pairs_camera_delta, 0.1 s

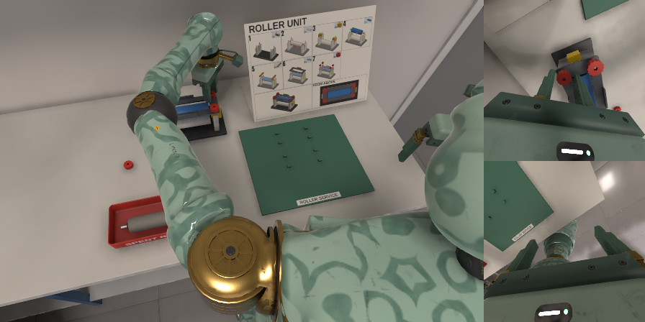R 424 -3 612, -1 53 85, 99 14 -8, 110. L -96 -209 845, -1 53 85, -37 79 -50, 35. Base. Camera 1584, 0 -53 -85

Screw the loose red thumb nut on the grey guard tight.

R: position x=+0 y=+0 z=+0 | L: position x=+0 y=+0 z=+1 rotation rx=-0.1 ry=+3.5 rz=+5.7 grip=-35
